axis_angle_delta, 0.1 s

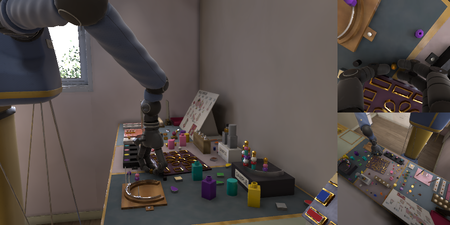R 558 -423 1, 0 -1 -100, -43 90 -1, 16, tips 0 -20 158, 15 18 159, -15 18 159. Camera 384 -1392 393, 24 96 -15, 97 -24 -1

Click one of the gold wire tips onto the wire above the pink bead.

position: 0.1 0.0 0.0; rotation: -0.37 0.30 -0.88 0.1; gripper: 1.7; thumb: 0.0 0.0 0.1; index: 0.0 0.2 0.1; middle: 0.0 0.0 0.1
